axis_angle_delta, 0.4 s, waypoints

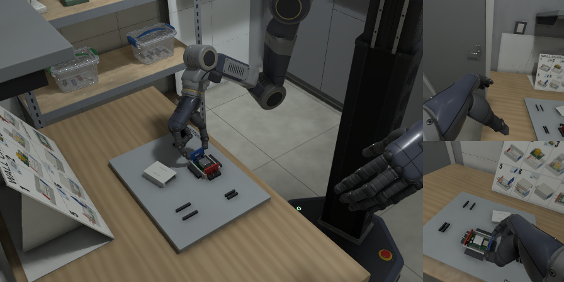R 431 -255 875, 2 43 -90, 96 -27 -10, 24, tips 15 19 124, 15 72 125, 6 45 63, -10 42 56, -22 42 51. L 516 184 1122, 12 -65 -75, -99 -10 -7, 96, tips 15 12 123, 21 -106 124, 4 -106 125, -13 -107 122, -28 -104 102. Base. Camera 1041 339 1605, -58 -51 -64, -64 77 -3

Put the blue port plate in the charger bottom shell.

right position: -0.3 0.0 -0.6; rotation: -0.19 -0.98 0.00 4.1; gripper: 0.9; thumb: 0.1 1.7 -0.4; index: 0.2 -1.8 -0.4; middle: 0.0 -0.1 0.1; ring: 0.0 0.0 0.0; little: 0.1 -0.1 0.0
left position: 0.0 0.0 0.0; rotation: 0.07 -0.95 -0.31 0.1
base: 0.0 0.0 0.0
